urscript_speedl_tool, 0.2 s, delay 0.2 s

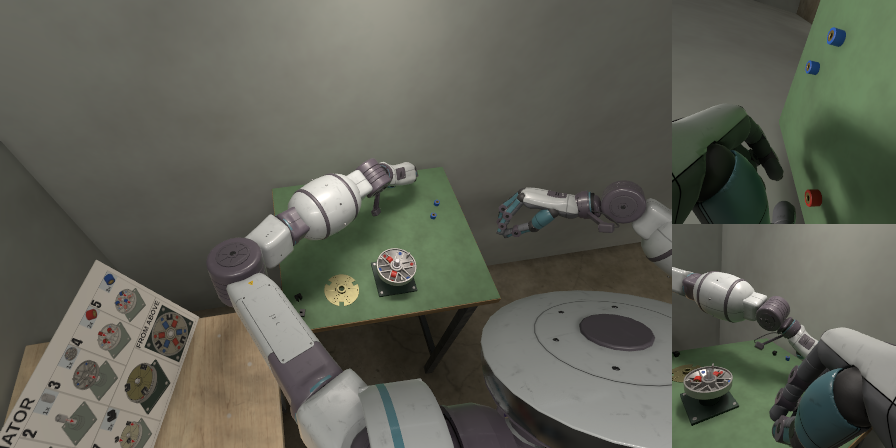R 433 844 584, -48 86 -15, -70 -28 66, 0, tips 20 51 152, 30 65 155, 6 64 154. L 186 983 895, -12 73 68, -97 6 -23, 14, tips 24 -34 133, 26 -82 135, 9 -54 93. Base. Camera 1029, 0 81 58, 100 0 0

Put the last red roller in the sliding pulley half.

speedl(in_tool([0.000, 0.000, 0.000, 0.00, 0.00, 0.00]), a=5) # right
rq_move(255) # right
set_thumb([0.000, 0.000, 0.000]) # right
set_index([0.000, 0.000, 0.000]) # right
set_middle([0.000, 0.000, 0.000]) # right
speedl(in_tool([0.000, 0.000, 0.000, 0.00, 0.00, 0.00]), a=5) # left
rq_move(225) # left
set_thumb([0.000, 0.000, 0.000]) # left
set_index([0.000, 0.000, 0.000]) # left
set_middle([0.000, 0.000, 0.000]) # left
set_base([0.000, 0.000, 0.00])
